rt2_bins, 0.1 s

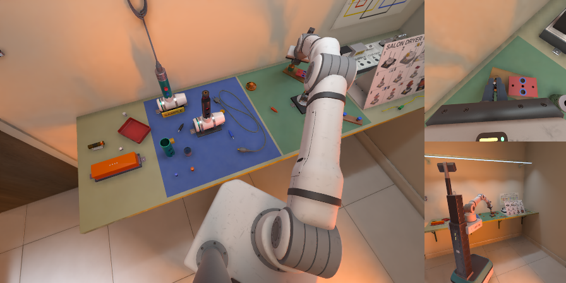R 907 173 82, 58 7 -81, 13 -99 0, 5. Base. Head 28 63. Camera -20 179 739, 40 21 -89, 47 -88 0

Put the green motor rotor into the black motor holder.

0 128 128 135 128 128 128 254 128 128 128 128 128
